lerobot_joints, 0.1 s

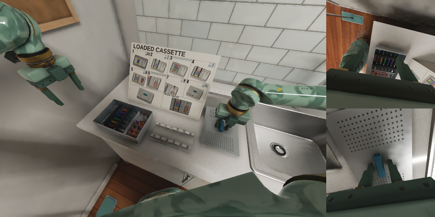R joints 100 80 -112 131 -129 91 60, 334 -344 23, 0 0 -100, -57 -83 1, 34. L joints 100 45 -80 93 140 -130 -29, 509 253 191, 0 1 -100, 82 -57 -1, 78. Torso joints 345. Base. Head -13 50. Camera 139 -17 466, 63 -14 -77, -22 -97 0
{"right_j1.pos": 100.1, "right_j2.pos": 80.2, "right_j3.pos": -112.1, "right_j4.pos": 130.9, "right_j5.pos": -128.8, "right_j6.pos": 90.5, "right_j7.pos": 59.8, "right_grip.pos": 31, "left_j1.pos": 100.0, "left_j2.pos": 45.0, "left_j3.pos": -79.6, "left_j4.pos": 93.0, "left_j5.pos": 139.7, "left_j6.pos": -129.7, "left_j7.pos": -29.5, "left_grip.pos": 71, "t1.pos": 344.7, "forward.pos": 0.0, "left.pos": 0.0, "turn_left.pos": 0.0, "pan.pos": -12.9, "tilt.pos": 50.1}

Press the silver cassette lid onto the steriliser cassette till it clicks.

{"right_j1.pos": 100.2, "right_j2.pos": 80.1, "right_j3.pos": -112.1, "right_j4.pos": 130.8, "right_j5.pos": -128.7, "right_j6.pos": 90.6, "right_j7.pos": 59.7, "right_grip.pos": 0, "left_j1.pos": 100.0, "left_j2.pos": 45.0, "left_j3.pos": -79.6, "left_j4.pos": 93.0, "left_j5.pos": 139.7, "left_j6.pos": -129.7, "left_j7.pos": -29.5, "left_grip.pos": 71, "t1.pos": 344.7, "forward.pos": 0.0, "left.pos": 0.0, "turn_left.pos": 0.0, "pan.pos": -12.8, "tilt.pos": 50.1}
